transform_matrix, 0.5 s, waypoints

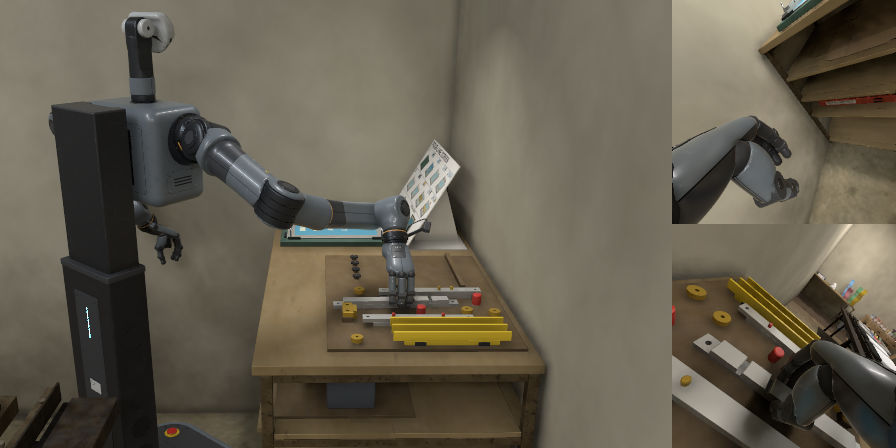R 293 -657 909, 0 0 -100, -75 -67 0, 23, tips 17 27 123, 25 67 124, 6 66 125, -14 67 121. L 290 261 788, 1 0 -100, -100 0 -1, 30, tips 17 -24 124, 26 -70 125, 6 -70 125, -13 -41 66. Base. Camera -1003 -1461 1597, 75 59 -31, 62 -78 1
right matrix: 0.665 -0.746 0.003 0.293 -0.747 -0.665 -0.001 -0.657 0.003 -0.002 -1.000 0.909; gripper: 0.023; thumb: 0.017 0.027 0.123; index: 0.025 0.067 0.124; middle: 0.006 0.066 0.125; ring: -0.014 0.067 0.121
left matrix: -0.001 -1.000 0.006 0.290 -1.000 0.001 -0.001 0.261 0.001 -0.006 -1.000 0.788; gripper: 0.030; thumb: 0.017 -0.024 0.124; index: 0.026 -0.070 0.125; middle: 0.006 -0.070 0.125; ring: -0.013 -0.041 0.066
base: 0.000 0.000 0.000

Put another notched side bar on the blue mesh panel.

right matrix: 0.667 -0.745 0.001 0.293 -0.745 -0.667 0.002 -0.656 -0.001 -0.002 -1.000 0.909; gripper: 0.004; thumb: 0.020 0.056 0.112; index: 0.024 0.050 0.119; middle: 0.006 0.056 0.121; ring: -0.014 0.063 0.120
left matrix: -0.007 -1.000 0.002 0.290 -1.000 0.007 -0.001 0.261 0.001 -0.002 -1.000 0.788; gripper: 0.029; index: 0.025 -0.069 0.125; middle: 0.006 -0.070 0.124
